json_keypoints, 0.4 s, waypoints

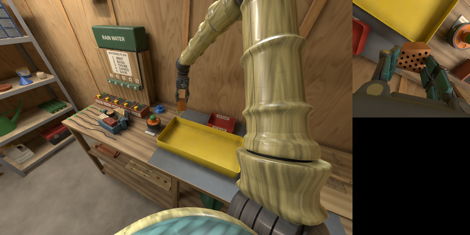R 755 -480 230, 0 0 -100, 67 75 0, 55. Base. Head -31 39. Camera 124 -46 683, 66 -40 -63, -52 -85 0
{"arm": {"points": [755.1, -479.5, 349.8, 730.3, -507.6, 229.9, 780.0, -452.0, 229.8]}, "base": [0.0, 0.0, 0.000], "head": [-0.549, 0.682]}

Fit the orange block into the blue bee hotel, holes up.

{"arm": {"points": [754.3, -479.3, 350.3, 731.3, -505.5, 230.3, 778.2, -454.0, 230.3]}, "base": [0.0, 0.0, 0.212]}
